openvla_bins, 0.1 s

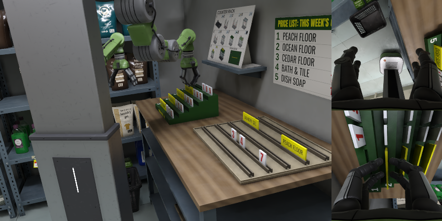R 139 -153 1559, 9 95 31, -96 16 -21, 13, tips 19 -15 146, 18 14 146, -18 14 146, -18 -14 146. L -255 -160 1653, 9 95 31, 98 -2 -22, 126, tips 18 74 147, 18 -74 147, -18 -74 147, -18 74 147. Base. Camera 503, -9 -95 -31

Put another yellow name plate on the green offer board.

131 117 116 128 128 128 33 128 128 128 128 128 128 128 128 128 128 128 128 128 128 128 128 128 128 255 128 128 128 128 128 128 128 128 128 128 128 128 128 128 128
